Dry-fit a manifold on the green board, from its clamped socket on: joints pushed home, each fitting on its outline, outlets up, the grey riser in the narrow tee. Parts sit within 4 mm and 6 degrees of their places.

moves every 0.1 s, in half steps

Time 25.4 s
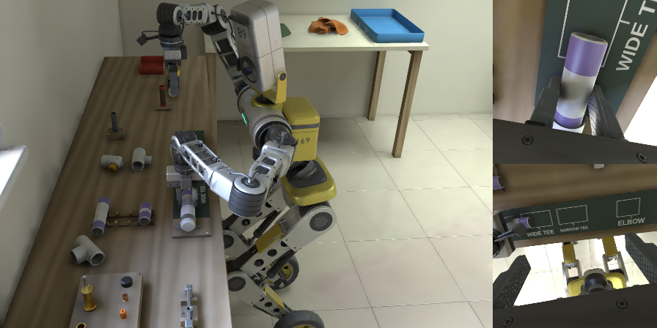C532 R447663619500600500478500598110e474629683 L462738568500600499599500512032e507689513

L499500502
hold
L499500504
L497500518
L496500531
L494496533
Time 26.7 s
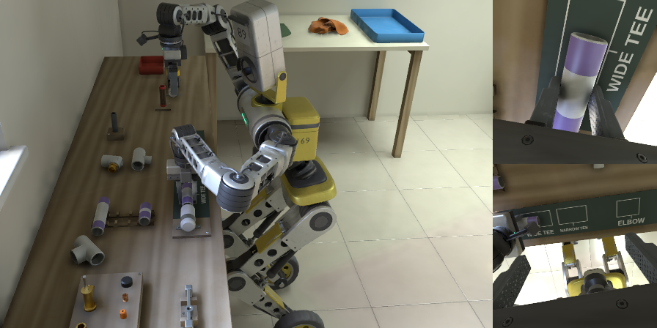C532 R447663619500600500478500598110e474629683 L461737576500600499599500512032e500688516

L502508490
L504506481
L504502476
L505500472
L505500465
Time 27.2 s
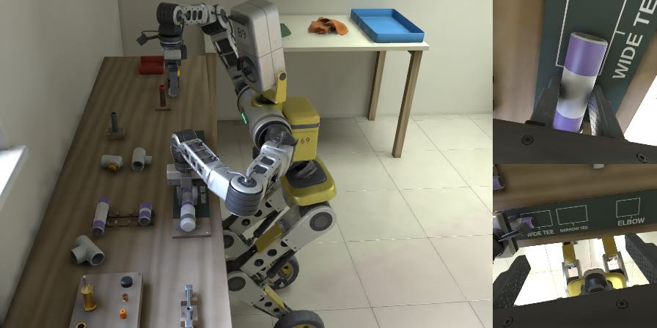C532 R447663619500600500478500598110e474629683 L462738570500600500599500512032e505690513

L504500466497498501500
L503500471494498498500
L503500471491498499500
L502500465490496498500
L501502464
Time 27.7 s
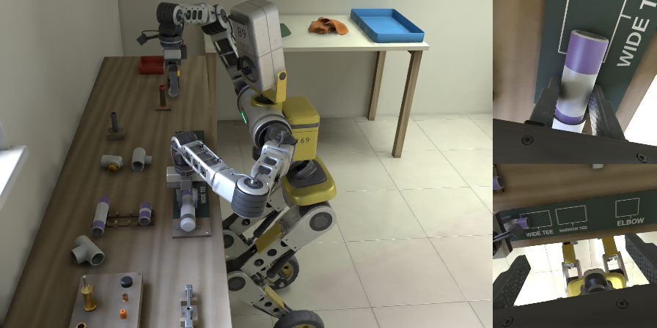C532 R447663620500600499479501598110e474629683 L462738567501600499599500512033e509690512

R500502493 L503502468
L501502481493498500500
R502500494 L500500493497500501500e500492500
R502500497 L501500496
R500500500
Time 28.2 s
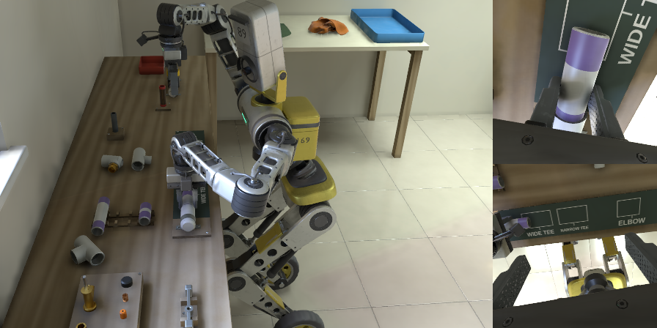C532 R447663619500600500478500598110e474629683 L462738566501600499599500512032e509689512

hold
hold
L500500500
L498500506500500500500
hold
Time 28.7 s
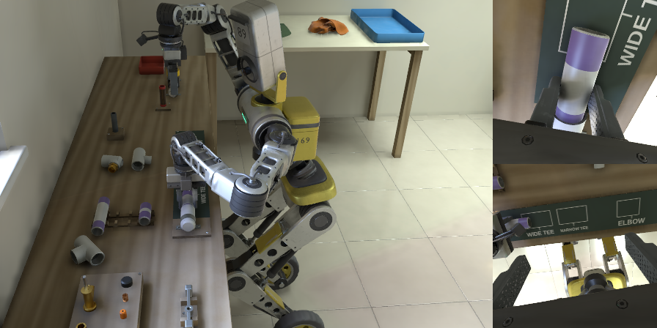C532 R447663619500600500478500598110e474629683 L462738567501600499599499512032e508689512

L499500504
hold
hold
L499500497
L501500496
L501500496
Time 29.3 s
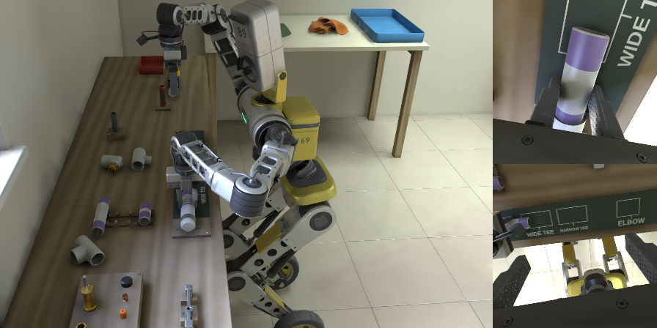C532 R447663619500600500478500598110e474629683 L462738567501600499599499512032e508689512

hold
hold
L500500500500500500516
hold
hold
